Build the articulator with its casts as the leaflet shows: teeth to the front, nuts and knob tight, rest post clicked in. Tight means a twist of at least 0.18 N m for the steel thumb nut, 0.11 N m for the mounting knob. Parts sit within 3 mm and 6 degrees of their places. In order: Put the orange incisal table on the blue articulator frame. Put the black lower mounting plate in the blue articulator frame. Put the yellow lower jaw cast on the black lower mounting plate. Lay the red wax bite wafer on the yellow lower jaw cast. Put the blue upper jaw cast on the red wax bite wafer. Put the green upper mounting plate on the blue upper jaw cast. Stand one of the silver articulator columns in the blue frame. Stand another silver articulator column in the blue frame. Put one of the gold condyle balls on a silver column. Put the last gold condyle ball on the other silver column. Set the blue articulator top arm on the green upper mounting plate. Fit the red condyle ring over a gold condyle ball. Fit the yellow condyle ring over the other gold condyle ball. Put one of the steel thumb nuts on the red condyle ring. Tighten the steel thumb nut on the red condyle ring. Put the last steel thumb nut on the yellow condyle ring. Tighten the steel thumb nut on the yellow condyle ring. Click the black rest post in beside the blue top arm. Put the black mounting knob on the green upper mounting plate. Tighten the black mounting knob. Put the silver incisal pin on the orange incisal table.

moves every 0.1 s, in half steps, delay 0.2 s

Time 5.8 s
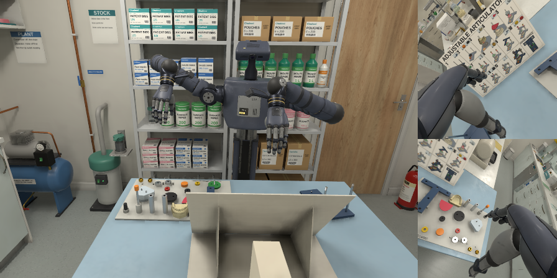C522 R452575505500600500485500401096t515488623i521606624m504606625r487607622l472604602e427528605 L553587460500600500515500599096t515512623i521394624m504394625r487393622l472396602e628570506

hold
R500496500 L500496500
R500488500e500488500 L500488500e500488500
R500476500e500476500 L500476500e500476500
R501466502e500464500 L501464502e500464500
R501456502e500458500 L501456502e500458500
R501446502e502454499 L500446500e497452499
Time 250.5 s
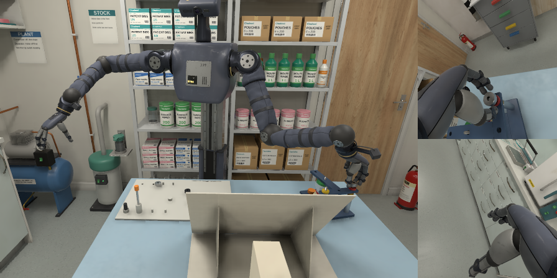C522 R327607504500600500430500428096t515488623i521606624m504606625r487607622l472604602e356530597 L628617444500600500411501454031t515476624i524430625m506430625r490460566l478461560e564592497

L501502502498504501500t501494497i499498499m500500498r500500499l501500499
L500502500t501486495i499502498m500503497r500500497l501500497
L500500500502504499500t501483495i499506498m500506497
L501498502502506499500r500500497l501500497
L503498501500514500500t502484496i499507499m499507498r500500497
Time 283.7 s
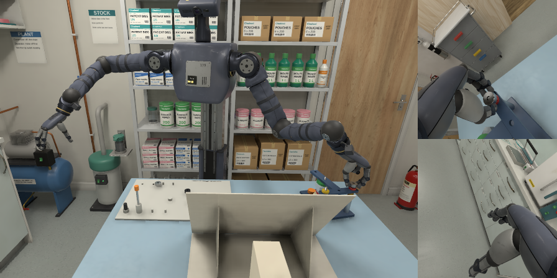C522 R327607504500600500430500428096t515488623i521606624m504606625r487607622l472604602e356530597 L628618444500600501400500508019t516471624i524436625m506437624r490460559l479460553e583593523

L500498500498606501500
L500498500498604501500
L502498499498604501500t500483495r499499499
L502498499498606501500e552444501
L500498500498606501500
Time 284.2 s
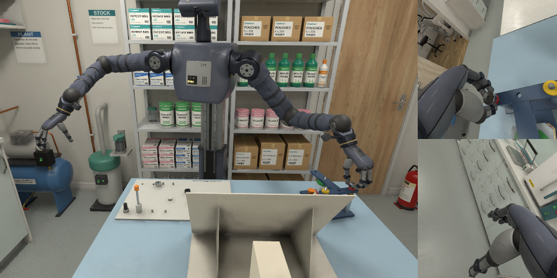C522 R327607504500600500430500428096t515488623i521606624m504606625r487607622l472604602e356530597 L628618444500600501450499586019t516470624i524435625m506436625r490458557l478459551e598583542

L500498500498606501500
L500498500498606501500
L499498498500604500500
L499498498500590500500
L500498500500566500500
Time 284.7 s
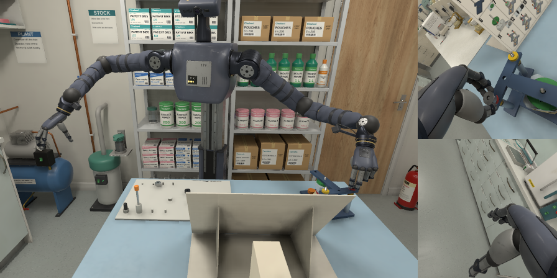C522 R327607504500600500430500428096t515488623i521606624m504606625r487607622l472604602e356530597 L628618444501600500551499586019t516470624i524435625m506436625r490457556l478459551e609569534

L500496500500540500500
L500496500500518500500
hold
hold
hold
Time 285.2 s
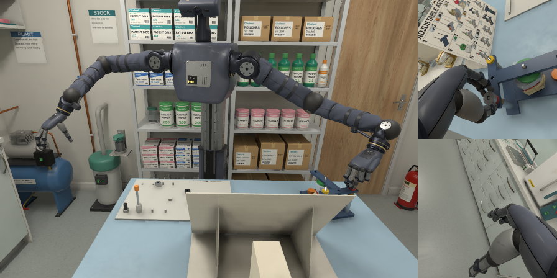C522 R327607504500600500430500428096t515488623i521606624m504606625r487607622l472604602e356530597 L629618444500600500587500550019t516470624i524435625m506436625r490457556l478459551e612562519

hold
L498496501
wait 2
L497496499500496500500t499488496i499506498m500505498
L497496499500492500500t500496499i500502499m500502499
L498496501500482500500t500501500i500499500m500499500
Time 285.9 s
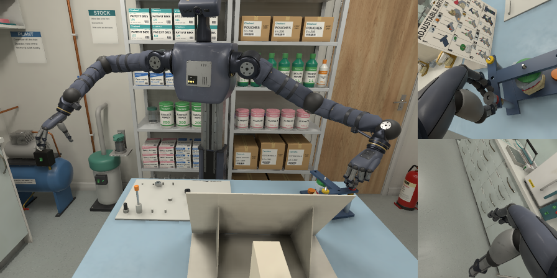C522 R327607504500600500430500428096t515488623i521606624m504606625r487607622l472604602e356530597 L629618444500600500587500549019t516470624i524435625m506436625r490457556l478459551e612562519

L498498501500468500500t500501500i500498500m500498500
L498498501500440500500t500502500i500496500m500497500
L499500503500412500500t501503500i500495500m500495500
L499500503500400500500t501504500i500497500r500500503l500500503
L499500503500398500500m500497500r500501504l500501503
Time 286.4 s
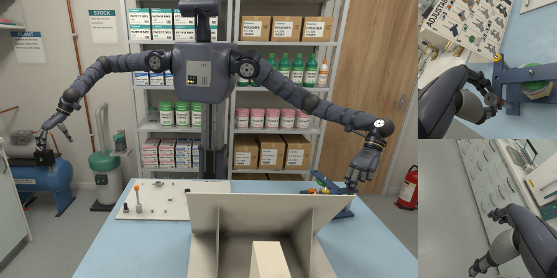C522 R327607504500600500430500428096t515488623i521606624m504606625r487607622l472604602e356530597 L628618443500600500571500570025t515474624i524433625m506434625r490457556l478459551e611566527

L500500500499400498500t499502500r500502507l501502506e470536555
L499502498499400498500
L499500498500400500500r500499503l500500503
L499500498500398500500i500499500r500500502l500500502e449556486
L499502498500398500500
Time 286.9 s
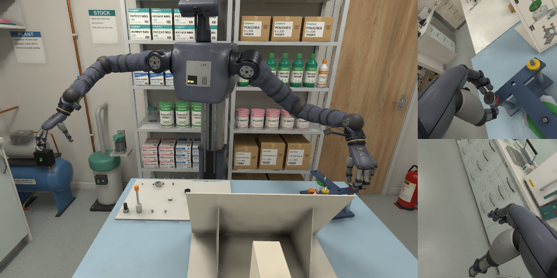C522 R327607504500600500430500428096t515488623i521606624m504606625r487607622l472604602e356530597 L628618444500600501487499599033t515477624i524430625m506429625r490459563l479461557e604576543

L499502498500398500500
L499502498502396499500r500501501l501500501
L499502498502396499500
L499502498502398499500
L498502501503400501500e461504402
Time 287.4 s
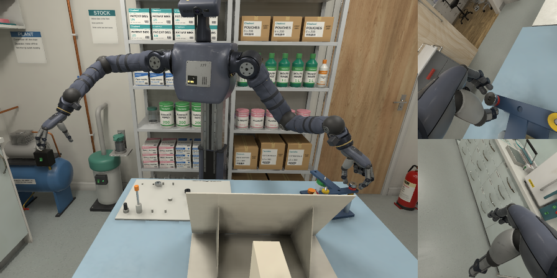C522 R327607504500600500430500428096t515488623i521606624m504606625r487607622l472604602e356530597 L628618444500600499413500549033t515477624i524429625m506429625r490460565l478461559e591589533

L498500501504418500500
L498500501504444500500
L498502501503470501500
hold
hold
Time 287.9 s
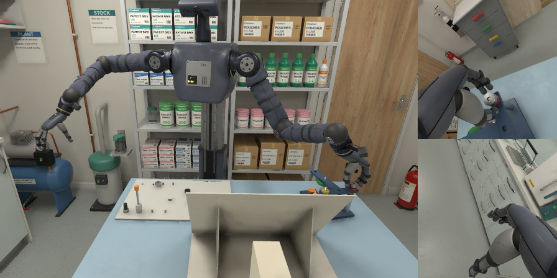C522 R327607504500600500430500428096t515488623i521606624m504606625r487607622l472604602e356530597 L628618444501600499404501473033t515477624i524429625m506429625r490460566l479461560e581591512

hold
hold
hold
L502502499
hold
hold
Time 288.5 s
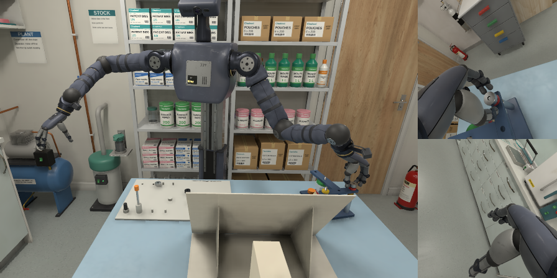C522 R327607504500600500430500428096t515488623i521606624m504606625r487607622l472604602e356530597 L628618444500600500405500469033t515477624i524429625m506429625r490460566l479461560e580591511

hold
Lt500492500i500506500m500507500
L500500500500502500500t500488500i500511500m500511500
Lt500489500i499511500m500511500
L500500500500502500500t500498499i499497500m500498500
Lt501492497i499498499m500501498r500499498l500500498
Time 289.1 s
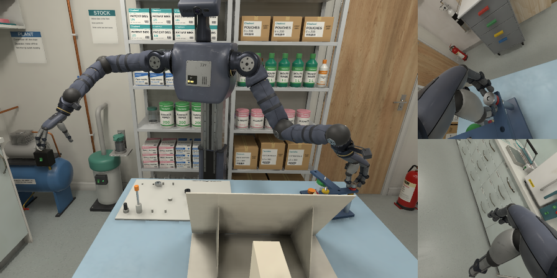C522 R327607504500600500430500428096t515488623i521606624m504606625r487607622l472604602e356530597 L628618444500600500405500470021t515472625i524436625m506436626r490460566l479461560e581591511

L500502500500504500500t502485494i499502498m500505496r500500497
L501500502t501484494i499506498m500507496l501500497
L501500502498506501500t501483495i499508499m500509497r500500497
L503498501498516501500r500500497l501499498
L501498502500530500500i499507498r500500497l500500498
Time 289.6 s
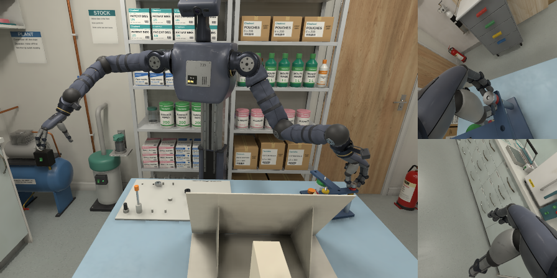C522 R327607504500600500430500428096t515488623i521606624m504606625r487607622l472604602e356530597 L628618444500600500404500472020t516470624i523435624m506435624r490460563l479461557e581591511

L503500501500558500500r500500497l500500498
L503500501500584500500l500500498e538496585
L501500502500598500500t500482495r500499497l500499498
L501500502500602500500
L503500501498602501500
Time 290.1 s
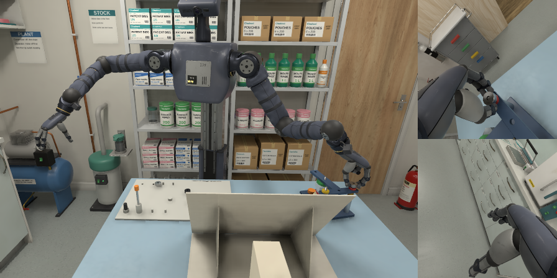C522 R327607504500600500430500428096t515488623i521606624m504606625r487607622l472604602e356530597 L628618444500600500402500522019t516471624i523436625m506436625r490460559l479460553e585591523

L503500501498602501500r500499499l500499498
L503500501498602501500
L503500501498602501500
L503500501498600501500t499483495r500498499
L502500499498600501500
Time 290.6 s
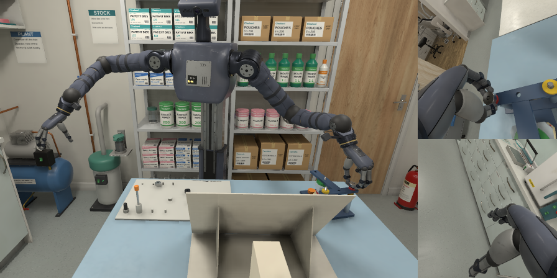C522 R327607504500600500430500428096t515488623i521606624m504606625r487607622l472604602e356530597 L628618444500600501451499587019t516470624i523436625m506436625r490459557l478459551e599582542

L502498499498600501500
L500498500498602501500
L499500498498602501500
L499498498498598501500
L500498500500578500500
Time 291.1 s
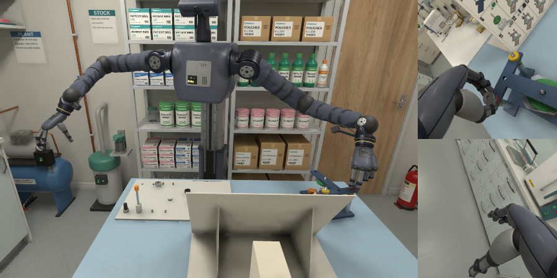C522 R327607504500600500430500428096t515488623i521606624m504606625r487607622l472604602e356530597 L628619444501600500548499587019t516470624i523436625m506436625r490457556l478459551e610568537

L500498500501554502500
L500496500501528502500
hold
hold
hold
